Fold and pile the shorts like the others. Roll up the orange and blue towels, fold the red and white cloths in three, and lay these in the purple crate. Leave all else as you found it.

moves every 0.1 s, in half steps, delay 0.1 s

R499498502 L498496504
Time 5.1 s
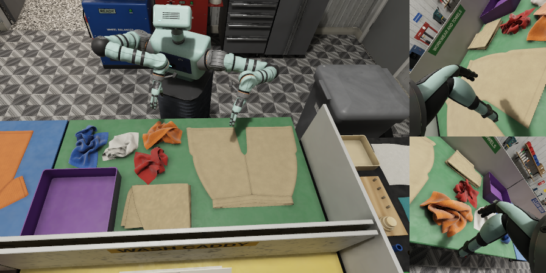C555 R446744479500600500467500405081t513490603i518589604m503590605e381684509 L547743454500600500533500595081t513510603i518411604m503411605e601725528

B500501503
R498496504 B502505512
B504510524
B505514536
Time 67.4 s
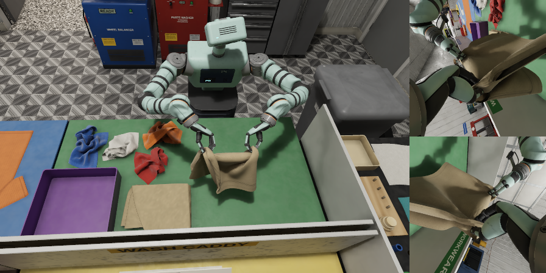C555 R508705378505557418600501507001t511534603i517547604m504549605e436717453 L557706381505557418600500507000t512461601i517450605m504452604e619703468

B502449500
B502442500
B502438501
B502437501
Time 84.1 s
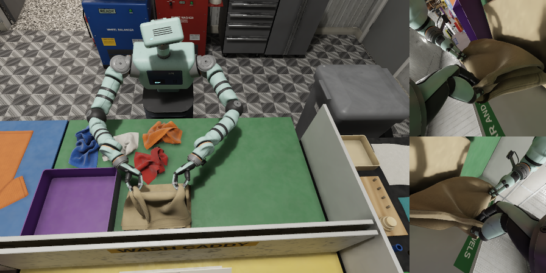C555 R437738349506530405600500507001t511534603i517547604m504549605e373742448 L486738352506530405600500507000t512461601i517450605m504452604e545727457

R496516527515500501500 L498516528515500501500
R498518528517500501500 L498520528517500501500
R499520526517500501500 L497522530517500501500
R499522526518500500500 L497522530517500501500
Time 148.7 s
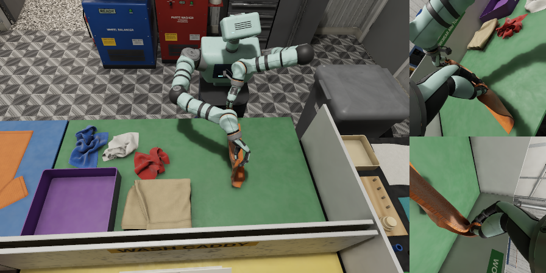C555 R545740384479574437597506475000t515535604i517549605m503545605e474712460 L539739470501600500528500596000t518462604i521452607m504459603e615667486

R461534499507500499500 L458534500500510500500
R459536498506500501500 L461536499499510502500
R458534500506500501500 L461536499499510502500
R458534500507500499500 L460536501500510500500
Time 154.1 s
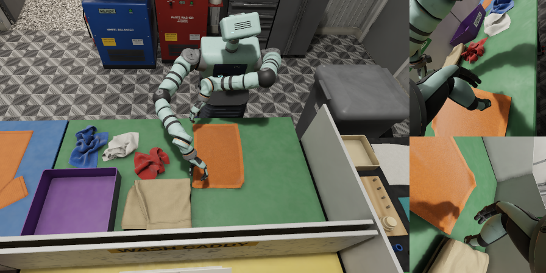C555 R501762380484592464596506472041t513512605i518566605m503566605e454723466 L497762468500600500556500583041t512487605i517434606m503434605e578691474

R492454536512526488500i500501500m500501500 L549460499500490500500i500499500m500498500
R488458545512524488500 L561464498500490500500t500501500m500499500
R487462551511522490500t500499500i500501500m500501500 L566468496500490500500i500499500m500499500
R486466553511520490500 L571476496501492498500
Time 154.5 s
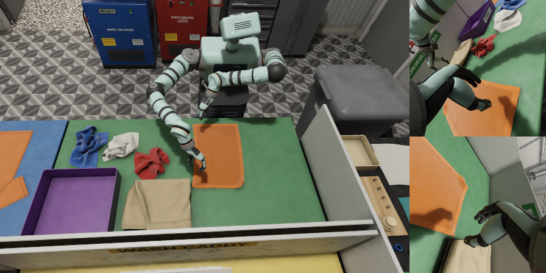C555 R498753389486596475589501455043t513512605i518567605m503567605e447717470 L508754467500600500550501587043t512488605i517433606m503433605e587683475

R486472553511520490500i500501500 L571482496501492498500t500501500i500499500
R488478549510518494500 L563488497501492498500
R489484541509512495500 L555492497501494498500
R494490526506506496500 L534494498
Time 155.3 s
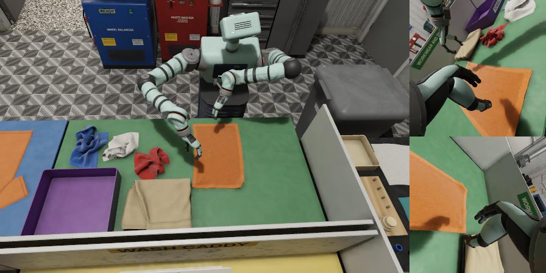C555 R495748401490599486581500441044t513511605i518568605m503568605e436712478 L525750466501600500544500590044t512489605i517432606m503432605e604678477

B494493500
B485482501
B476471501
B470463501
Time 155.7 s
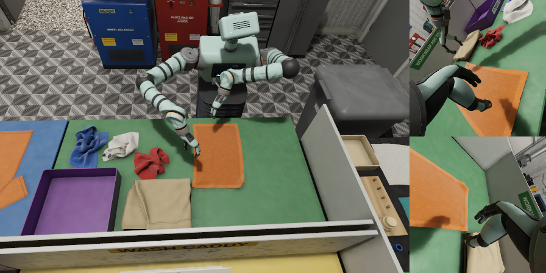C555 R491748405489599487581501441044t513511605i518568605m503568605e432712481 L521751469500600501544499590044t512489605i517432606m503432605e600678480

B468461501
B472466501
B479475501
B489487501
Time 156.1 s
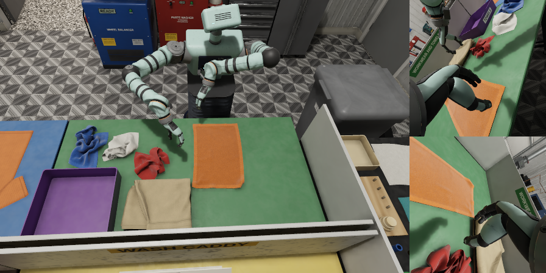C555 R472747418491599486581499441044t513511605i518568605m503568605e416712493 L502750483501600500544500590044t512489605i517432606m503432605e584678492

hold
L510498498499500502500
hold
hold
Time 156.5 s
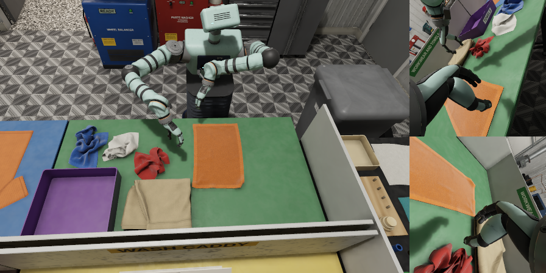C555 R473748418490599486581501442044t513511605i518568605m503568605e413712494 L503751483500600500544500590044t512489605i517432606m503432605e582678494

hold
hold
hold
hold
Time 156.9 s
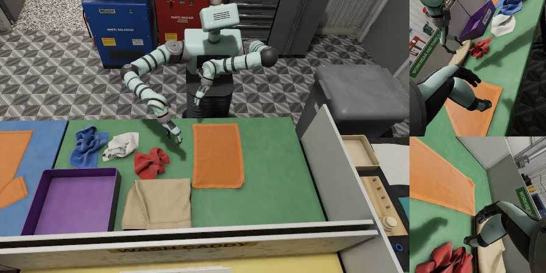C555 R471748419490599486581500442044t513511605i518568605m503568605e412712495 L502750484501600500544500590044t512489605i517432606m503432605e581678494

hold
R507498514501504498500 L514498502500498500500
R510498527501510498500i500499500 L529496505500496500500i500501500
R514498531502512496500 L538496504500494500500
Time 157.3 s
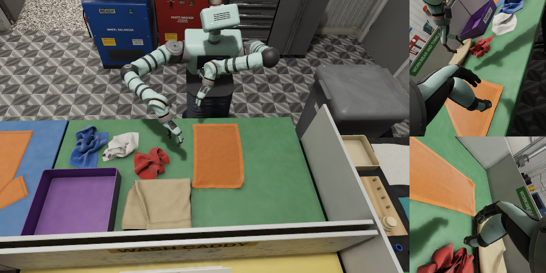C555 R473748420490599487580500440044t513511605i518568605m503568605e412712495 L504750483500600500543500590044t512489605i517432606m503432605e582678495

R518500533504512497500t500501500m500499500 L543498503500492500500t500499500
R519504535504514497500i500499500 L545500499500492500500m500501500
R520504538504516495500 L547500500500492500500m501500500
R519504540504516495500t500505500i500497500m500498500 L548502501500490500500t501495500i500503500m500502500
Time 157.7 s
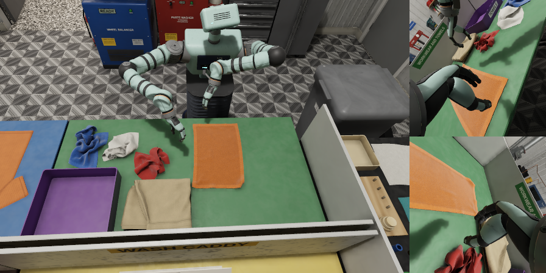C555 R476749427492599490573499432043t513512605i518567605m503567605e410710498 L513751483500600500538500593043t512489605i517433606m503433605e589677496

R521506541503518495500t500502500i500498500 L548502501500490500500t500499500i500501500m500501500
R524508542504518495500t500505500i500497500m500498500 L549502499500490500500t500495500i500503500m500502500
R523510544504520495500t500501500i500499500m500499500 L549504499500490500500t500500499i500501500m500501500
R523512544504520495500 L549506499501488498500m500501500
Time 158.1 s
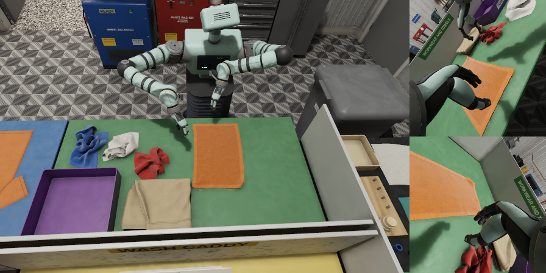C555 R480751436494600493563499422036t513515605i518564605m503565605e408709500 L524752483499600500531500595038t513485605i517435606m504434605e598677498

R526514543505520494500i500499500m500499500 L547506498501488498500t500501500m500501500
R526514543505520494500 L544508496498488499500
R525514545504522495500t500501500 L542508495498488499500t500499501i500501500m500502500
R526516543504522495500m500499500 L539508496500488500500t500496500i500504500
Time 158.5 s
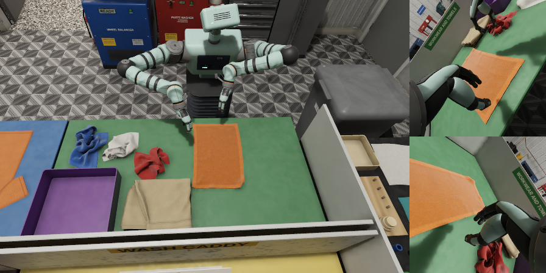C555 R486755446498600497550499413036t513515605i518563605m503564605e408708500 L534754482500600500522501598038t513486604i517435606m504435605e606678501

R528516544503520495500 L535510496500488500500t500498500i500502500
R531518546500520496500 L531512495500488500500m500501500
R532520548496518498500 L528514493500488500500
R534522549494516499500 L525518494496488498500
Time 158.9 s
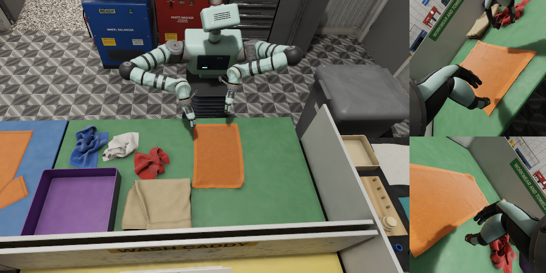C555 R492760455500600498535498406034t513516605i518563605m503563605e410709497 L541757480499600500513500599034t513484605i517438606m504437605e611680503

R534526549495518497500 L523522493492488498500
R533528547495518497500 L520530490491488500500
R533528542494516499500 L519538489491488500500
R530530539494516499500 L516544490491490500500
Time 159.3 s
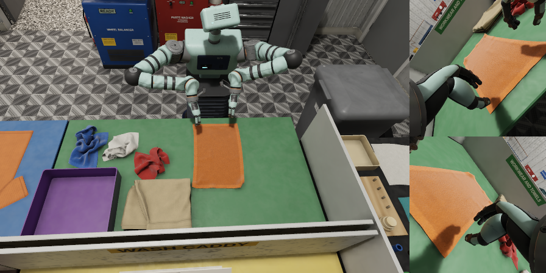C555 R499766465501600493523493403034t513516605i518563605m503563605e418713491 L546763478500600495504505600034t513484605i517438606m504437605e613684501

R524530533495516497500 L513544491491490500500
R519530526495514497500 L510542494491490500500
R513530519496514498500 L506540496491490500500
R507530512496512498500 L503538499494492499500
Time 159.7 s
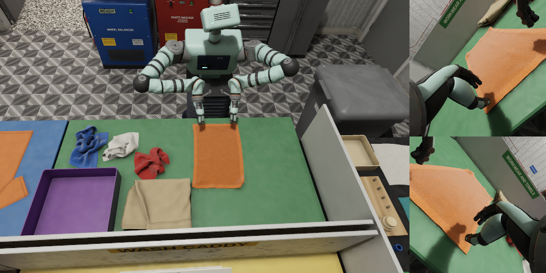C555 R504773471501599488512488401034t513516605i518563605m503563605e428718484 L549773475500599488496512599034t513484605i517438606m504437605e611692496

R504530506497508501500e519520491 L499534502
R503530504 L499530502
R501530503 L501526503e493522492
R499528502 L501524503e494518493
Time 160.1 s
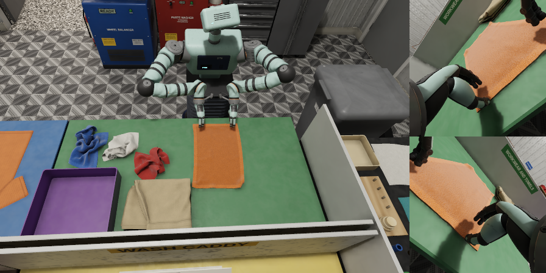C555 R505781472500599487507487401034t513516605i518563605m503563605e433723482 L549781475501599487493513599034t513484605i517438606m504437605e608699493

R498524504 L498520504
R498514504 L499510502
L502506501
R501504498 Lt501502500
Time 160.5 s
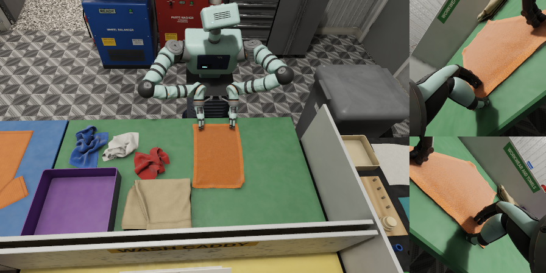C555 R505784473501599487507487401033t513518605i518563605m503563605e433727483 L549784475501599487494513599032t512482604i517438606m504437605e607702492

R501504498t500498500
Rt501500500i500498500m500498500 Lt501500501i500501500m500502500
R501504498498500499500t501504500i500497500 L501504498498500499500t501497500i500504499m500501500
R500504496496500498500t501509499i500495499m500497499 L501504498496500500500t501492499i500507498m500503499
R500504496496502500500t502516496i500491498m500495498 L500506496t502485497i500511498m500505499
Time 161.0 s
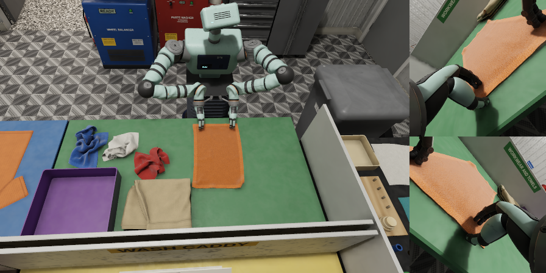C555 R505784472501599487507487401032t512517604i518561605m503562605e432727483 L549784475501599487494513599031t512482604i517439605m504438605e607702492

R500504496496502500500t502516496i500491498m500495498 L501506494496500500500t502485497i500509498m500505499
R500500496494500499500t501514496i500491498m500494499 L502502496494500499500t501486496i500509498m500505499
R501496498t501510497i500492498m500495499 L501498498t501489497i500508498m500505499
R500498500496500500500t500507498m500496500 L500498500496500500500m500504500
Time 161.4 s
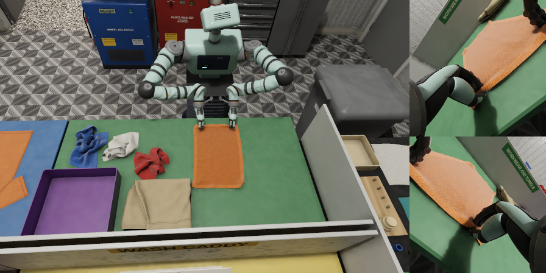C555 R505785471501599484507484402008t514534601i518552603m503556603e432728483 L549785474501599484494516598007t514467601i517450603m504444604e607704491

R500498500494500499500t500506498i500494499m500496500 L499498502494500499500t500493498i500506499m500504500e501518498
R500498500494500499500t501507498i499494499m500496500 L500498500494500499500t500492497i500507498m500504499e504524500
R500498500496500500500i499493498 Lm500504499e510522502
R501498498t501508497i499492497m500496499 L501500498498500499500t500491497i499508498
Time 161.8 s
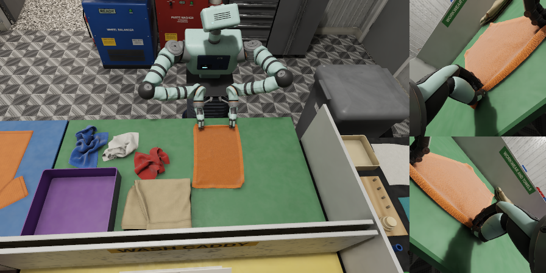C555 R505785470502598480507480402001t514536601i518549604m503551603e433729483 L549785473501598480494520598002t514465601i518452603m504449603e607706491

R501498498t501509497 L501500498m500503500
R501498498 L501500498t500490496i499509497
R501498498t501509496i500491497m500498500 L501500498t501489496i500510497m500503500
R501498498t502510496i500490497 L502500496
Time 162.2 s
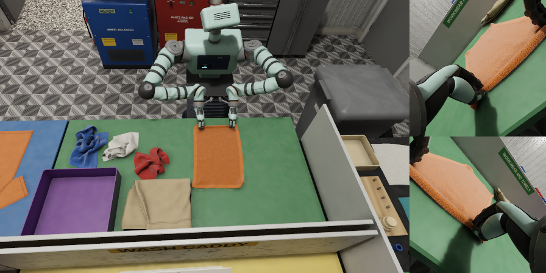C555 R505785470502598479507479402000t513537601i517550604m503548603e433729483 L549785473501598479494521598001t514465602i517452604m504452603e608707491

R499498497m501497500 Lt501488495m500503499
Lt500487495i499511496m500503499
Rt502511496i499490497m500497499
Rm500497499 Lm500503499
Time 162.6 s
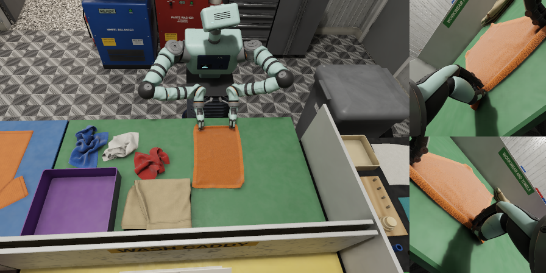C555 R505785469502598479507479402000t513537602i517549604m504547604e432729483 L549785472501598479494521598000t515465602i518453604m503453604e608707491

Rt502512495i499489496
Rm500496499 L500502500t500486495
Lm500503499
Rt502513495
Ri500488495 Lt500486494i498513495m500504499
Rm501496498
Rt502513494m501495498
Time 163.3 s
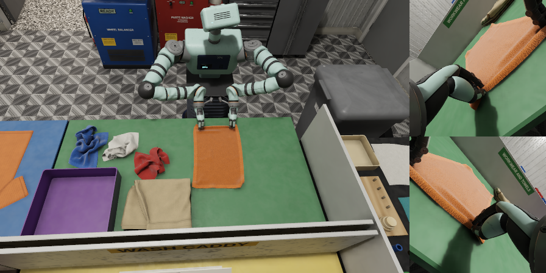C555 R505785469502598479507479402000t513537602i517548605m503547604e432729483 L549785472501598479494521598000t514464603i517452605m503453604e608707491

hold
R502496501502500501500 L503498499503500499500
R501488498506500501500 L504488497506498501500
R502478496511500501500 L502480496511498501500t501485494i500514495
R502470496513500501500 L502472496513500500500m501504498
